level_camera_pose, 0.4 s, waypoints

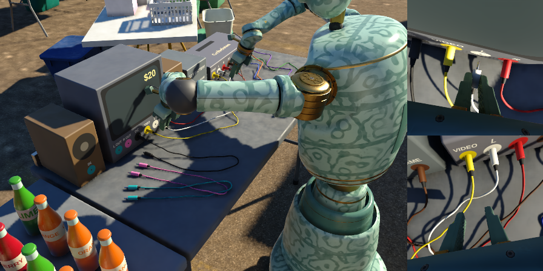R 103 725 1458, -32 93 20, 54 0 84, 32. L -178 754 1109, -28 93 23, 58 -2 81, 11. Base. Camera 804, -3 59 81, 100 4 0
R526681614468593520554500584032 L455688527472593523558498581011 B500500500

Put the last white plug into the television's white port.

L455689527472593523558498581000
